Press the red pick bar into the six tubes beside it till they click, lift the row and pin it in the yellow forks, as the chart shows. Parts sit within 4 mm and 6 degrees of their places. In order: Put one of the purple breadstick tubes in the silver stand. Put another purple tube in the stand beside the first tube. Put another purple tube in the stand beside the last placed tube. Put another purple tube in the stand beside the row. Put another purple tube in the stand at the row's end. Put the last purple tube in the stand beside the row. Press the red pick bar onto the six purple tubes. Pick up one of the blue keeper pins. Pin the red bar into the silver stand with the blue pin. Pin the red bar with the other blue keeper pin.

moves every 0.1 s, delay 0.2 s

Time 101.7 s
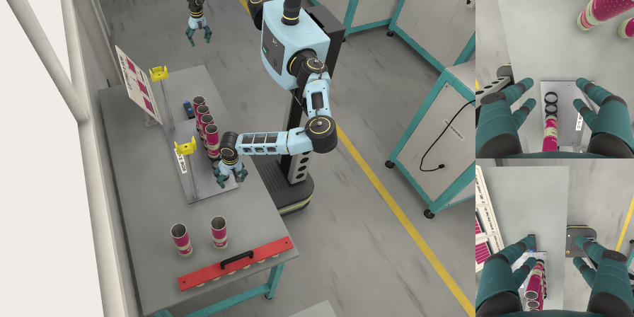C554 R451750615500600500593500536059t519462631i519538631m481538631r481462631e512689662 L493775425500600501407500464061t519539631i519461631m481462631r481538631e566696416

B505507500
B513518500
L500501498 B523530500
B530539501
B535546501
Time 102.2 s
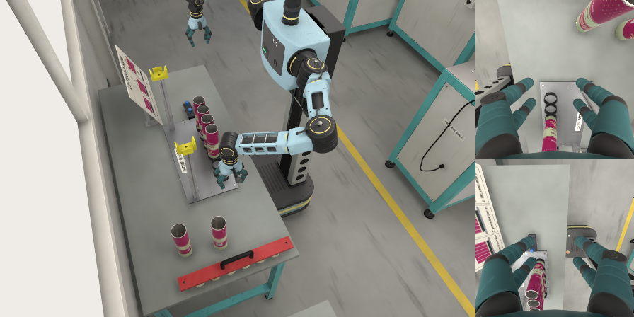C554 R450750612500600499593500536059t519462631i519538631m481538631r481462631e509689654 L492774421500600500407500464061t519539631i519461631m481462631r481538631e563696408

R499499497501500500500 B536549501
R501500501 B535547500
B531541500
B525532501
B516521501
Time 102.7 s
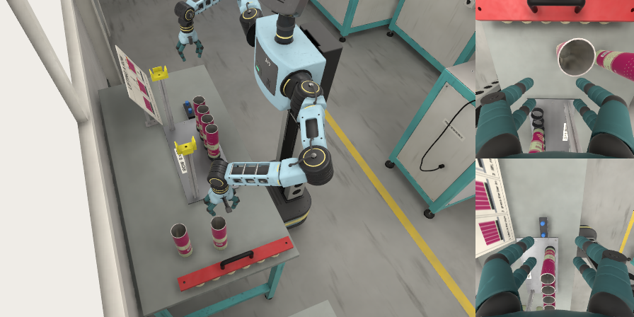C554 R442750583500600501593500536059t519462631i519538631m481538631r481462631e502689631 L485776393500600501407500464061t519539631i519461631m481462631r481538631e557696385

hold
hold
hold
hold
hold
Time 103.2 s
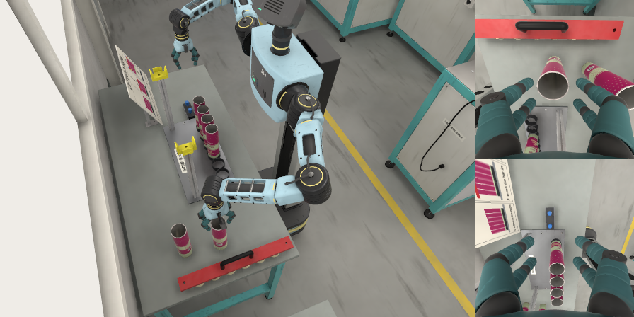C554 R439750572500600501593500536059t519462631i519538631m481538631r481462631e500689620 L482775382500600501407500463061t519539631i519461631m481462631r481538631e554696373

hold
hold
hold
hold
hold
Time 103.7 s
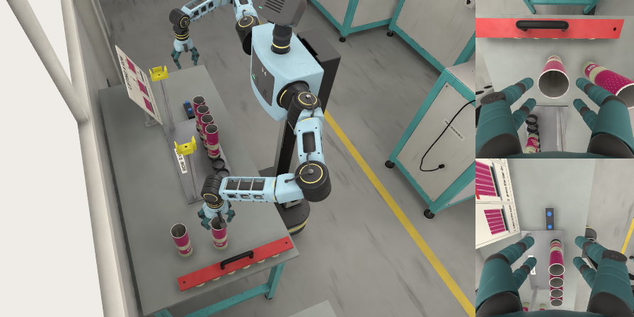C554 R439750572500600501593500536059t519462631i519538631m481538631r481462631e499689620 L482775382500600501407500464061t519539631i519461631m481462631r481538631e554696374

hold
hold
L503503498
L505505497
L505510497
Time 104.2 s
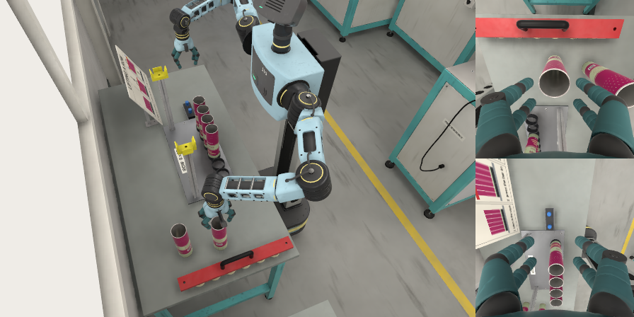C554 R439750573500600500593500536059t519462631i519538631m481538631r481462631e499689620 L482775382500600500407500464061t519539631i519461631m481462631r481538631e554696374

L503515498t500499500i500502500m500501500r500499500
L501521499t500495500i500507500m500507500r500493500
L501525500t500496500i500504500m500504500r500496500
L501524500t500493500i500509499m500509499r500490499
L501521501t500498500i500502500m500501500r500499500
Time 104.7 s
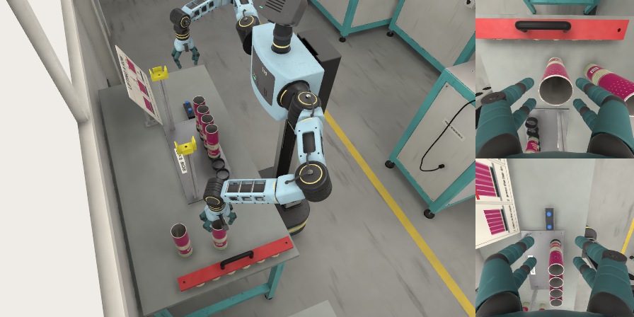C554 R439750573500600500593500536059t519462631i519538631m481538631r481462631e499689620 L483780381500600500407500464058t519537631i519463631m481463631r481537631e554697374

L501514501t500497500i500505500m500505500r500495500
L501509500t500501501i500498501m500498501r500502501
L501504500
L501502500m500498500
Li500499500
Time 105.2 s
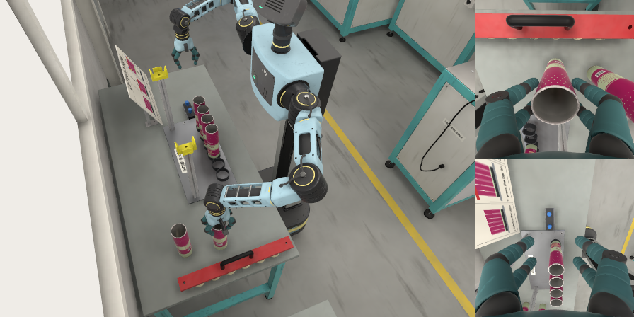C554 R439750573500600500593500536059t519462631i519538631m481538631r481462631e499689620 L483788381500600500407500464047t519532631i519469631m481469631r481531631e551699374

Lt499495500i500505500m500505500r500495500
Lm500505500
Lt500495500i500505500m500505500r500494500
Lt500498499i500502499m500502499r500498499
Lt500490497i500515496m500514496r500486496
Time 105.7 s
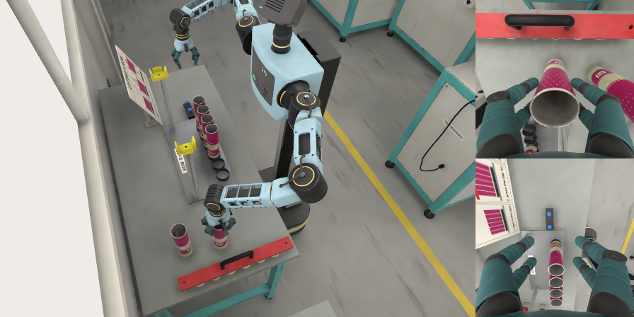C554 R439750573500600500593500536059t519462631i519538631m481538631r481462631e499689620 L483789381500600500407500464045t518530632i519469631m481470631r481530632e551699374

Lt500482494i500527491m500526491r500474491
L501498500t500479493i500532488m500531488r500469488
L501489500t500481495i500530490m500529490r500472490
L501478501t500483495i500528491m500527491r500474491
L501467507t500484496i500526492m500525492r500476492
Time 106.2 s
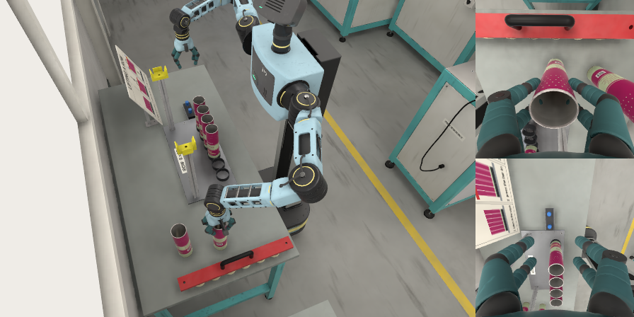C554 R439750572500600500593500536059t519462631i519538631m481538631r481462631e499689620 L483789381500600500407500464039t519527630i519472630m481473630r481526630e551699374

L501462515t499485496i500524492m500524492r500477492
L501467529t499486496i500523493m500523493r500478493
L501477543
L502488555t500486497m500522493r500479494e486495500
L502495561e479496500
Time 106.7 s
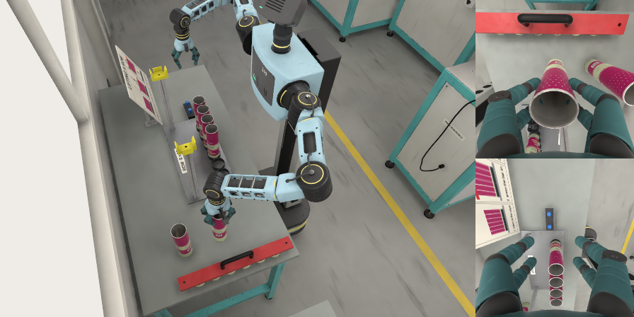C554 R439750572500600500593500536059t519462631i519538631m481538631r481462631e499689620 L483776387499600500407500463039t519527630i519472631m481473630r481527630e554697374

L502498564e473497503
L502499565e466498505
L503499565t499487497i500522494r500479494
L502499565
L501500565i500521494m500521494r500480494
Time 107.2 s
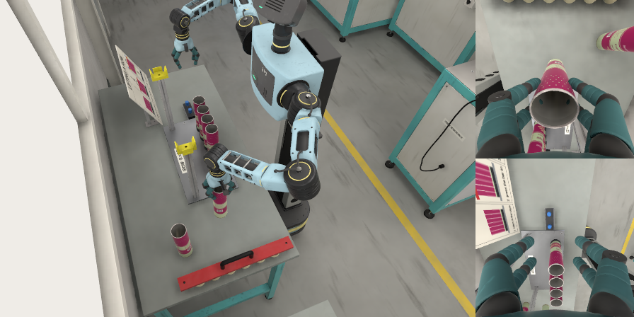C554 R439750573500600500593500536059t519462631i519538631m481538631r481462631e499689620 L483774413500600499407500463039t519527630i519472631m481473630r481527631e546695374

L500500565
L498500565e446502523
L497499564e445501528
L495499564
L494499564
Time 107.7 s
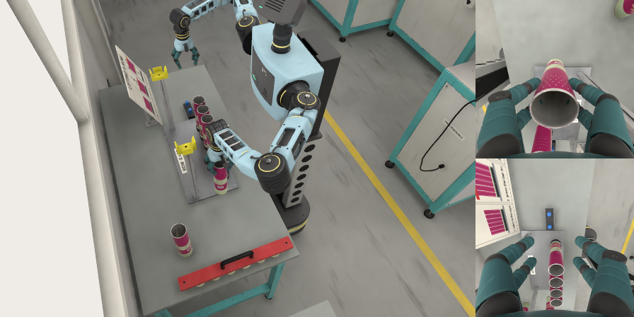C554 R439750573500600500593500536059t519462631i519538631m481538631r481462631e499689620 L482774441500600499407500463039t519527631i519472631m481473630r481527631e526696380

L493499564
L493499563
L493500556
L495503546
L497508531
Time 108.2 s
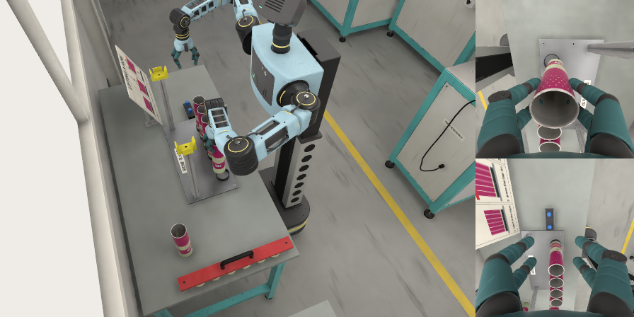C554 R439750573500600500593500536059t519462631i519538631m481538631r481462631e499689620 L479773468501600499407500464039t519527631i519472631m481473630r481527631e504698396

L499512517
L500510506
L501506501
hold
hold
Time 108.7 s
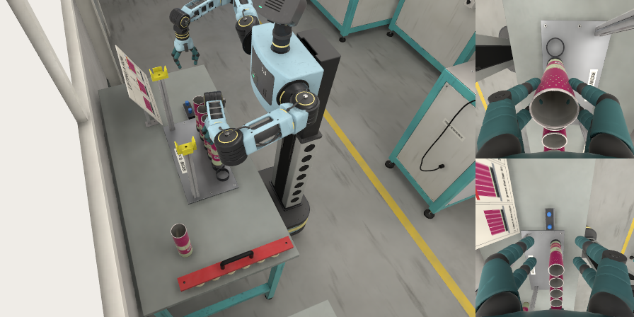C554 R439750573500600500593500536059t519462631i519538631m481538631r481462631e499689620 L477777479500600500407500464039t519527631i519472631m481473630r481527631e496702407

hold
hold
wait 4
L501505499
L501512500
L502518500
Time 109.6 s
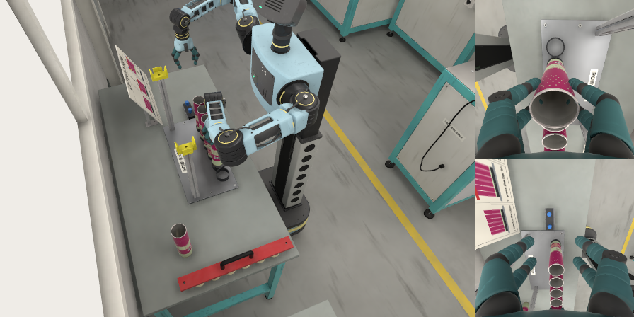C554 R439750573500600500593500536059t519462631i519538631m481538631r481462631e499689620 L477777479500600500407500464039t519527631i519472631m481473630r481527631e496702407

L501519500
L502518499
L501515499t500491498i501516496m501516496r501485496
L502510499t500497499i500505499m500505499r500495499
Lt500501500i500499500m500499500r500501500
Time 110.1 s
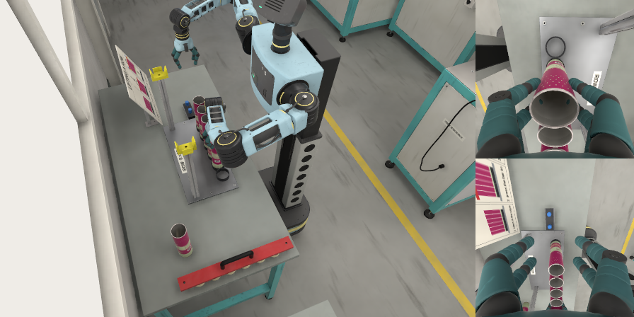C554 R439750573500600500593500536059t519462631i519538631m481538631r481462631e499689620 L477785479500600500407500464039t519527631i519472631m481473631r481527631e496706408

L501491500t500503500i500497500m500497500r500503500e499492499
L501477499t500505500i500495500m500495500r500505500
L501463496t500510500i500491500m500490500r500510500
L503457490i500491500r500509500
L505463476t500505500i500495500m500494500r500506500
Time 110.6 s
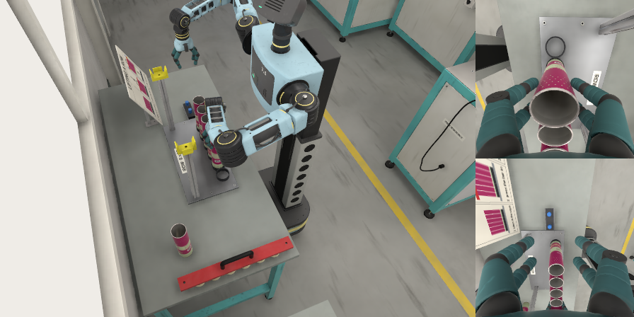C554 R439750573500600500593500536059t519462631i519538631m481538631r481462631e499689620 L477782479500600500407500463048t519532631i519468631m481469631r481531631e496705408

L507474460
L509486445
L510493436
L511497432
L510498430e555492460
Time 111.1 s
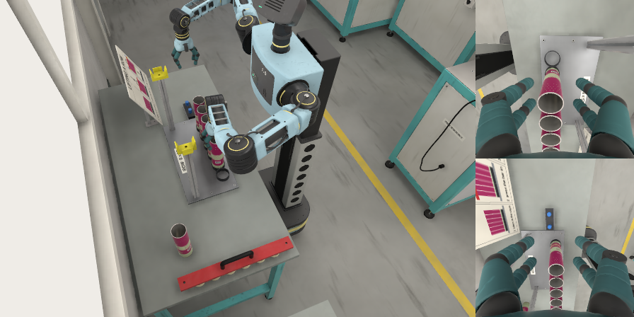C554 R439750573500600500593500536059t519462631i519538631m481538631r481462631e499689620 L479770465499600501407500464061t519539631i519461631m481462631r481538631e503697397

L508498430
L503498430
L494499432
L485500433
L475501436
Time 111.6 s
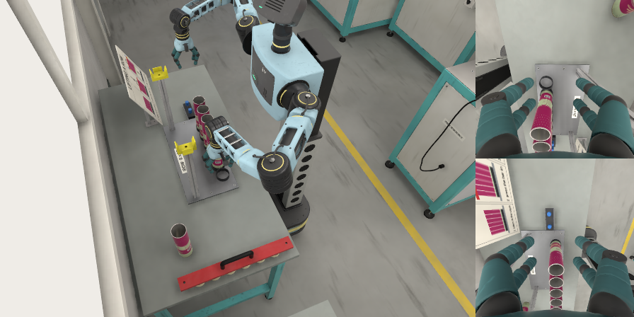C554 R439750573500600500593500536059t519462631i519538631m481538631r481462631e499689620 L482769436500600501407500464061t519539631i519461631m481462631r481538631e527694379

L468501438
L463501440
L462501441e491498503
L462501441
L463501441
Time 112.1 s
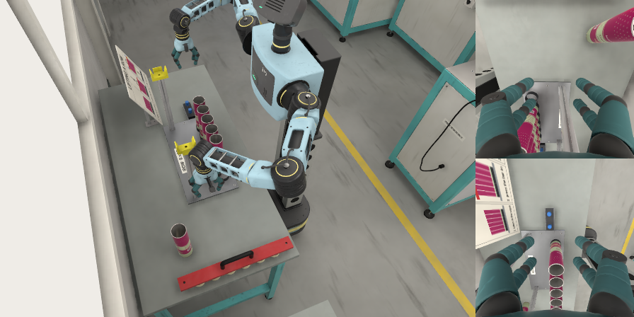C554 R439750573500600500593500536059t519462631i519538631m481538631r481462631e499689620 L470769409501600501407501464061t519539631i519461631m481462631r481538631e537695376

L462501441
L463501442
L467503447
L472506456
L481512470
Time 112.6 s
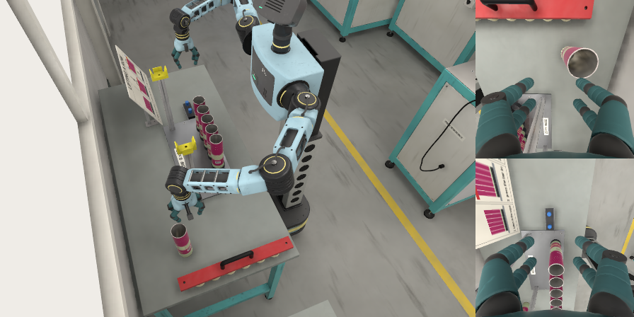C554 R439750573500600500593500536059t519462631i519538631m481538631r481462631e499689620 L454770384501600502407501464061t519539631i519461631m481462631r481538631e529695379

L489516482498500501500
L497513492
L500507497
hold
hold
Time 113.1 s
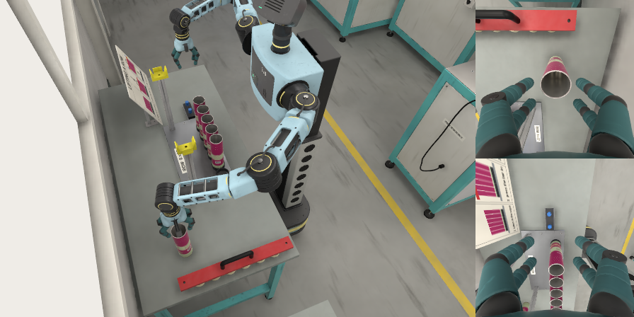C554 R439750573500600500593500536059t519462631i519538631m481538631r481462631e499689620 L447775374501600501407501464061t519539631i519461631m481462631r481538631e520699383

L501500500
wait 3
L501500501
hold
hold
L502506500
L502514499t500499500i500501500m500501500r500499500
L502522499t500495500i500507500m500507500r500493500
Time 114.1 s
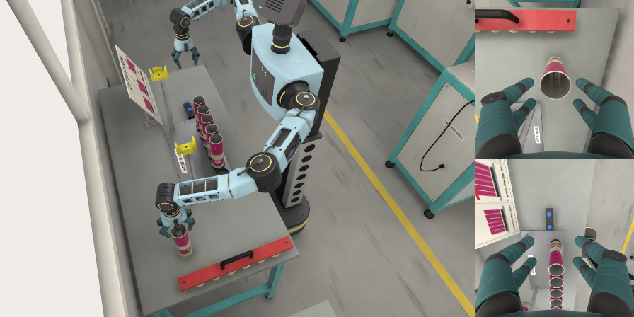C554 R439750573500600500593500536059t519462631i519538631m481538631r481462631e499689620 L447775374500600500407500464061t519539631i519461631m481462631r481538631e520700383

L501527499t500496500i500504500m500504500r500496500
L502527500t500494500i500509500m500509500r500491500
L501523500t500500501i500501500m500501500r500499500
L502516500t500496500i500506500m500506500r500494500
L501510501t499500500i500499500m500498500r500502500
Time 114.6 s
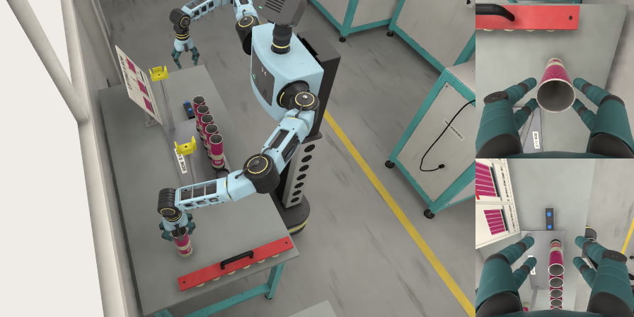C554 R439750573500600500593500536059t519462631i519538631m481538631r481462631e499689620 L447785374500600500407500464050t519533631i519468631m481468631r481532631e518705385

L501505500
Lt500501500
Li500498500
Lt500495500i500505500m500505500r500495500
Lt500495500i500505500m500505500r500495500
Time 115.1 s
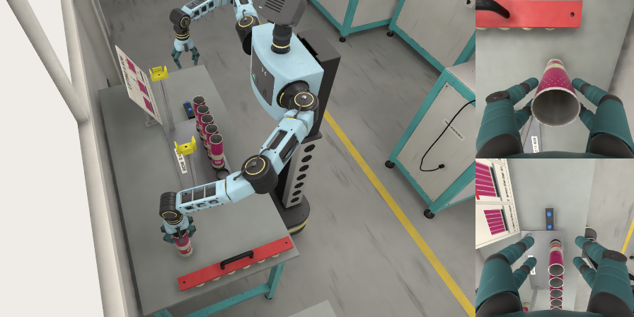C554 R439750573500600500593500536059t519462631i519538631m481538631r481462631e499689620 L447789374500600500407500464049t518533631i519468631m481467631r481533631e517706385

Lt500495500
Lt500501500i500499500m500505500r500500501
Lt500491498i500515497m500514497r500486497
Lt500481494i500529490m500527491r500472491
L501497500t500475492i500537485m500534486r500463485
